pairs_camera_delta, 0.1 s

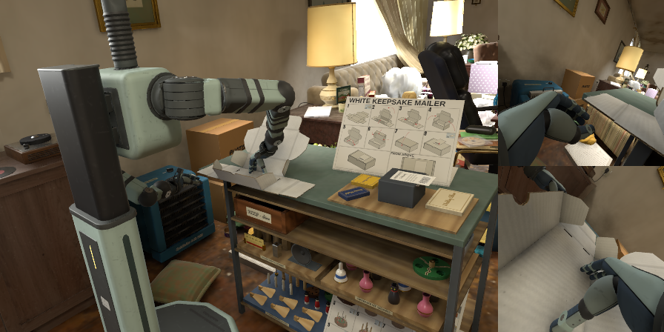R 38 32 1493, 8 92 37, -61 -25 75, 81, tips 13 -14 102, 18 87 105, 2 95 103, -11 91 102. L -214 61 1556, 86 11 51, 44 37 -82, 10, tips 13 -28 105, 17 -50 105, 3 -51 106, -11 -51 102. Base. Camera 1283, -9 -93 -35

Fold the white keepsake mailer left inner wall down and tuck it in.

R: position x=+2 y=+17 z=-1 rotation rx=-1.2 ry=+0.0 rz=+0.1 grip=-4 thumb thumb_x=+0 thumb_y=+12 thumb_z=+4 index index_x=+0 index_y=-2 index_z=+1 middle middle_x=+1 middle_y=-8 middle_z=+2 ring ring_x=+0 ring_y=-1 ring_z=+0 | L: position x=+14 y=+1 z=+17 rotation rx=+0.0 ry=+0.0 rz=-0.1 grip=+1 thumb thumb_x=+0 thumb_y=+0 thumb_z=+0 index index_x=+0 index_y=+0 index_z=+0 middle middle_x=+0 middle_y=+0 middle_z=+0 | base forward=+0 left=+0 turn_left=+0.0
